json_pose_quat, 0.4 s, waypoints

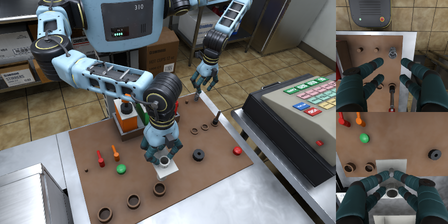R 610 -96 185, 9 0 -100, 1 100 0, 3, tips 18 -10 127, 19 9 127, -19 19 130, -19 -19 131. L 355 237 110, 0 -1 -100, 1 100 -1, 31, tips 18 24 131, 19 -23 131, -19 -24 131, -19 23 131. Base. Camera 862 -257 703, -55 36 -75, 46 88 9
{"right": {"position": [0.610, -0.096, 0.185], "rotation": [0.043, 0.004, 0.999, 0.002], "gripper": 0.003, "thumb": [0.018, -0.010, 0.127], "index": [0.019, 0.009, 0.127], "middle": [-0.019, 0.019, 0.130], "ring": [-0.019, -0.019, 0.131]}, "left": {"position": [0.355, 0.237, 0.110], "rotation": [0.002, -0.003, -1.000, 0.004], "gripper": 0.031, "thumb": [0.018, 0.024, 0.131], "index": [0.019, -0.023, 0.131], "middle": [-0.019, -0.024, 0.131], "ring": [-0.019, 0.023, 0.131]}, "base": [0.000, 0.000, 0.000]}

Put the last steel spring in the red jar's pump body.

{"right": {"position": [0.523, -0.044, 0.235], "rotation": [0.040, 0.004, 0.999, 0.002], "gripper": 0.000, "thumb": [0.019, 0.001, 0.122], "index": [0.019, -0.010, 0.116], "middle": [-0.019, -0.012, 0.114], "ring": [-0.019, 0.013, 0.114]}, "left": {"thumb": [0.019, 0.024, 0.132], "index": [0.019, -0.024, 0.131], "ring": [-0.019, 0.024, 0.131]}}
